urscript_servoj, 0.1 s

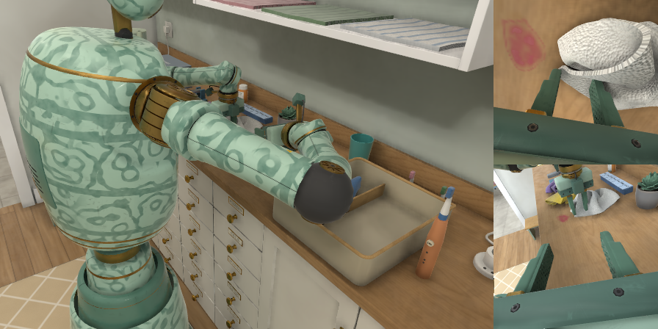R joints 75 75 -80 129 -48 30 -78, 413 -131 173, 19 93 -31, 98 -20 1, 59. L joints 67 38 -63 104 110 -125 15, 484 184 24, 0 -1 -100, 100 7 0, 37. Torso joints 279. Base. Camera -200 -855 600, 52 70 -49, 81 -58 3
servoj([1.3060, 1.3168, -1.4016, 2.2434, -0.8310, 0.5311, -1.3611]) # right
rq_move(117) # right
servoj([1.1656, 0.6587, -1.0977, 1.8117, 1.9237, -2.1803, 0.2669]) # left
rq_move(168) # left
set_torso([0.279])
set_base([0.000, 0.000, 0.0000])

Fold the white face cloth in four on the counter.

servoj([1.1600, 0.6592, -1.0969, 1.8124, 1.9172, -2.1767, 0.2637]) # left
